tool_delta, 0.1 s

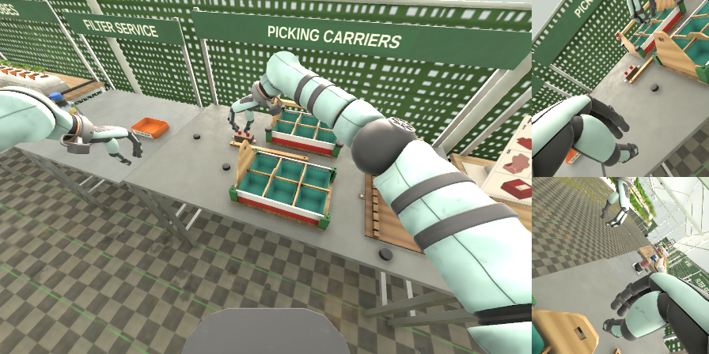R -76 330 490, -12 99 6, -98 -12 14, 15, tips 13 26 105, 18 53 105, 4 53 105. L -360 337 366, 0 100 0, -34 0 -94, 18, tips 13 -24 105, 18 -55 105, 3 -54 105. Base. Head 0 42. Camera 577, 0 75 66, 100 0 0

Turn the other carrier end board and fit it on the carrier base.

R503498498500500500499t500499500i500500500m500500500 L502503498500500500501t500501500i500500500m500500500 B510503500
